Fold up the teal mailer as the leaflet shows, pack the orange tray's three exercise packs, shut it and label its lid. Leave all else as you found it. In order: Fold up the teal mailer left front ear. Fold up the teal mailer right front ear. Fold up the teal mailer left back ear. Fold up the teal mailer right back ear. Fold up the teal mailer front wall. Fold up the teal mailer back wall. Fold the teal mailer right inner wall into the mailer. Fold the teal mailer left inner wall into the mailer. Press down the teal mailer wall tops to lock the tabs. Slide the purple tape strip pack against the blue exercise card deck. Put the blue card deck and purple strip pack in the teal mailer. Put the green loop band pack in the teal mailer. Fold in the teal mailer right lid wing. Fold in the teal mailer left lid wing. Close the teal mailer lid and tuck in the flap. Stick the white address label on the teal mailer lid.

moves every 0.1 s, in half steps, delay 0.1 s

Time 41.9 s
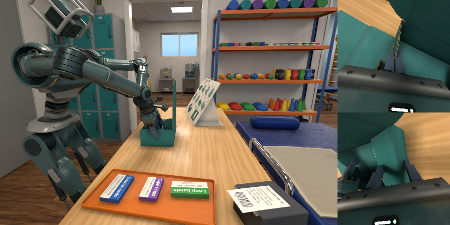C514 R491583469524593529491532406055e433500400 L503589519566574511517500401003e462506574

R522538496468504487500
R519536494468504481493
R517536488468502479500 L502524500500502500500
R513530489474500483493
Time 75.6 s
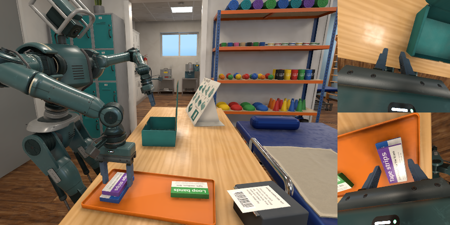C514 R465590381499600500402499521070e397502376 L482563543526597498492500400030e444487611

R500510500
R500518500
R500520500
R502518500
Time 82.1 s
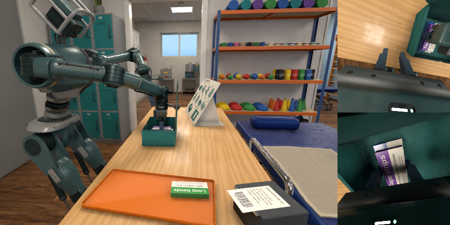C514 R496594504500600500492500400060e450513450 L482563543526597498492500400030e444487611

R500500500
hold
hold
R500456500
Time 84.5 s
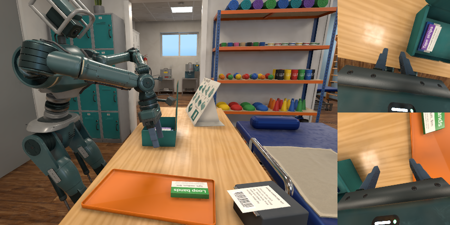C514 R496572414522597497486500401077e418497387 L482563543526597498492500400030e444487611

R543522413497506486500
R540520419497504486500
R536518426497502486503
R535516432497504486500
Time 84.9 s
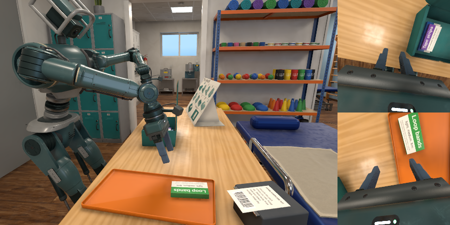C514 R505577396531595494483500401077e417501386 L482563543526597498492500400030e444487611

R533514436499504488500
R528514445499504488500
R525512451497502488500
R520510460497502490500
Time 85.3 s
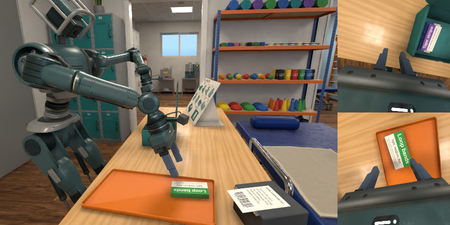C514 R512580383539592492480500402080e418506386 L482563543526597498492500400030e444487611

R515508468497502494500
R510504481
R503502494500500498500
hold
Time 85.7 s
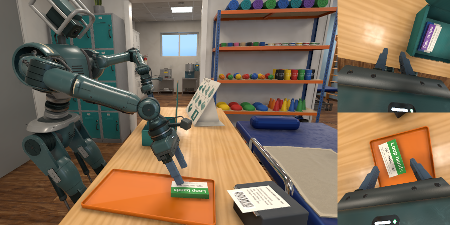C514 R514581378542590491480500402080e420508388 L482563543526597498492500400030e444487611

hold
R506518501500500500497e509504509
R510536501e518514516
R508548501500498500497
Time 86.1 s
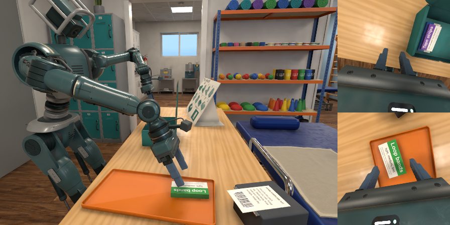C514 R515583378543590491480500402077e420508388 L482563543526597498492500400030e444487611

R504546500
R502538500
R502528500
R500516500
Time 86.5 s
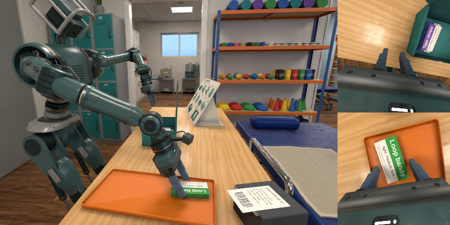C514 R516592378543590492480500402075e423513391 L482563543526597498492500400030e444487611

hold
hold
R500500500500500500497
hold
hold
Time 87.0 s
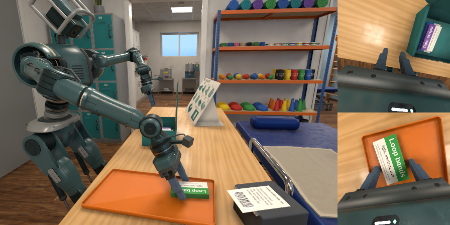C514 R516593378543590491480500402072e424515392 L482563543526597498492500400030e444487611

R500500500500500500497
hold
R500500500500500500497
hold
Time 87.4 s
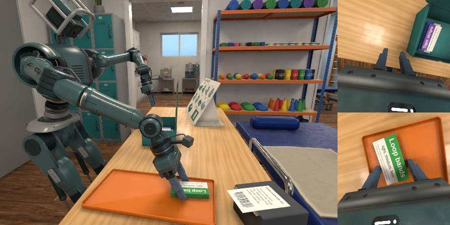C514 R516593378543590491481500402066e424515392 L482563543526597498492500400030e444487611

R500500500500500500497
hold
R500500500500500500497
hold
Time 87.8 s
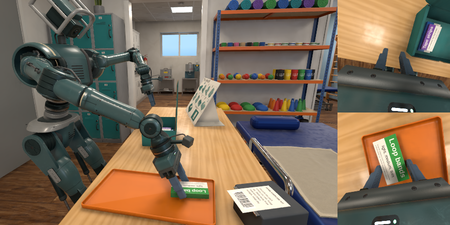C514 R516593378543590491481500402061e424515392 L482563543526597498492500400030e444487611

R500500500500500500497
hold
R500500500500500500497
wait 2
R500460500
R498418502
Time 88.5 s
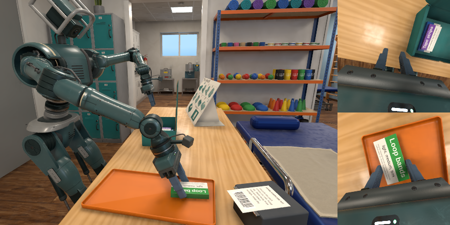C514 R516593378543590492481500402060e424515392 L482563543526597498492500400030e444487611

R497394508500500500497
R490400521
R477422549500498502497
R462450578
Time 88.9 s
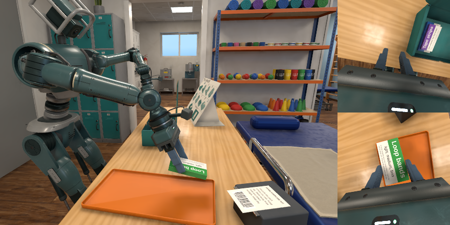C514 R515572381543590491480500402058e419505387 L482563543526597498492500400030e444487611

R452476598500496500500e470468481
R449490604
R447498606500496500500
R447498608
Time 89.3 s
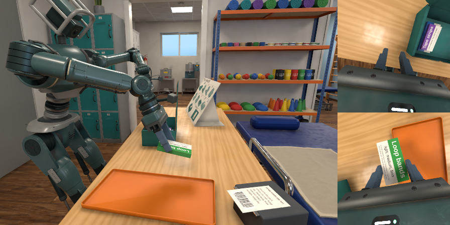C514 R504567401543590492483500402058e412498383 L482563543526597498492500400030e444488611

R449498608502496502500
R451498608502496502500
R459498609500496500500
R469498610500496500500e541490528
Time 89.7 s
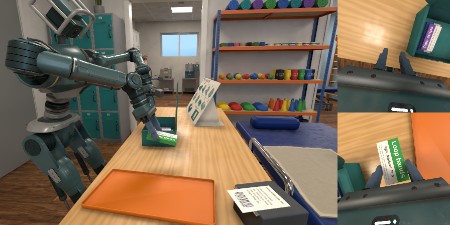C514 R494567423543590493485500401058e412497383 L482563543526597498492500400030e444487611

R486500610e554488538
R495500607500496502500
R501502604500496502500
R504500598502496500500
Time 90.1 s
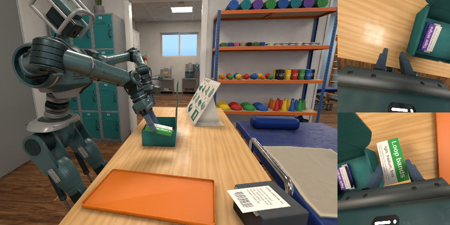C514 R491567446543590494488499401058e423495390 L482563543526597498492500400030e444487611

R506502592502496500500
R503504586
R502506580500496500500
R502508572
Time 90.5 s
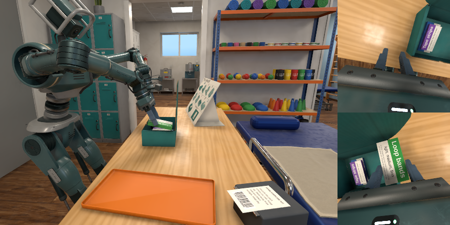C514 R492567465543590495490500401058e434496402 L482563543526597498492500400030e444487611

R503510562
R502510556502498500500
R501508546e520502536
R500506536
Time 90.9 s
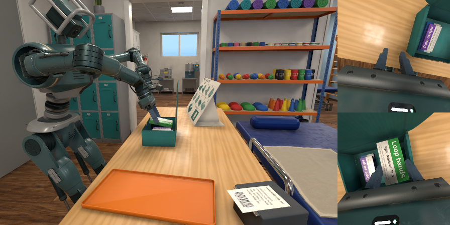C514 R492569478543590496491500400058e441497412 L482563543526597498492500400030e444487611

R500502520
R501502506
hold
hold
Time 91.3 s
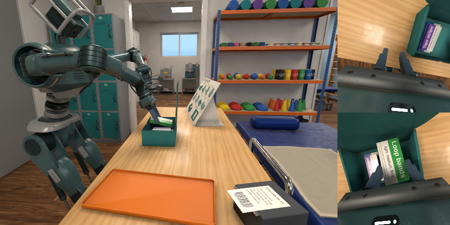C514 R492570481543590497492500400058e443497416 L482563543526597498492500400030e444487611

R496524502
R492550505
R492566503
R494566503500502500500
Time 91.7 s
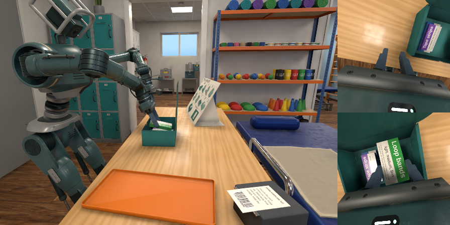C514 R491577482543590497492500400058e443500417 L482563543526597498492500400030e444487611

R496562502
R498558502
R502546500
R500534500498502500517
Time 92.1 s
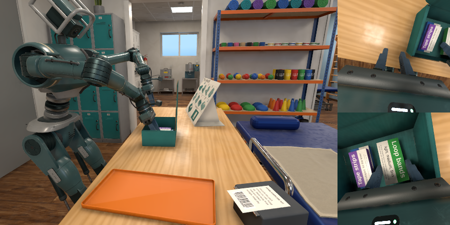C514 R491590482543590496491500400058e444508420 L482563543526597498492500400030e444487611

R500518500
R498506500500500500500
R500500498
hold
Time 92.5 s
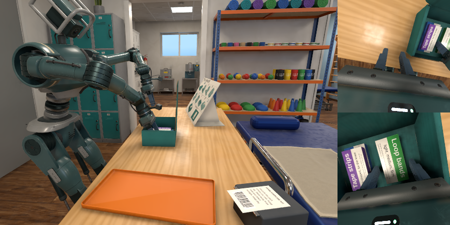C514 R491593482543590495490500400075e445511421 L482563543526597498492500400030e444487611

hold
hold
R500454500 L527488505500526496500
R500410500 L556474512497552494500
R502382496 L572466516497570492500
